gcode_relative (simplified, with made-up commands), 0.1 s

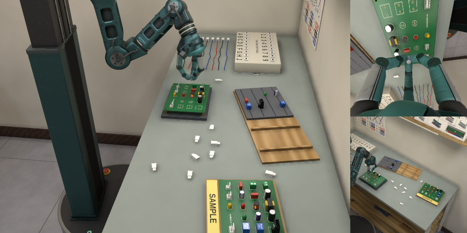R 366 -24 100, 1 0 -100, -68 74 0, 7, tips 0 -11 151, 10 6 152, -10 6 152. Base. Camera 357 -1232 715, -4 84 -55, 100 2 -4

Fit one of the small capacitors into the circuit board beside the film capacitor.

G91 G1 X-4.8 Y0.8 Z-10.4 A0.2 B0.1 C-0.1 S0.0
